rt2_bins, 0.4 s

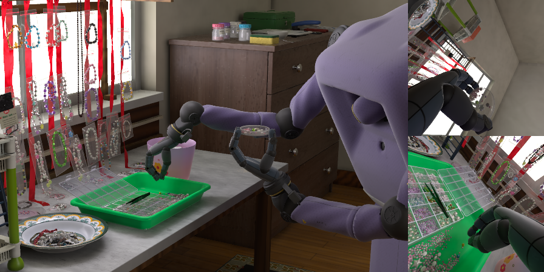R 658 -490 483, -3 3 -100, 92 -38 -4, 0, tips 17 34 106, 26 47 107, 7 47 107. L 538 -47 697, 0 0 100, -94 34 0, 60, tips 17 -3 106, 26 -78 107, 7 -78 107. Camera 1070 1348 1043, -28 -93 -23, -96 28 2

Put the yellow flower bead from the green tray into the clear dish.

0 128 128 128 128 128 128 10 129 99 127 128 157 127 128 156 128 128 128 128 128 128 128 115 128 128 128 128 128 128 128 128 128
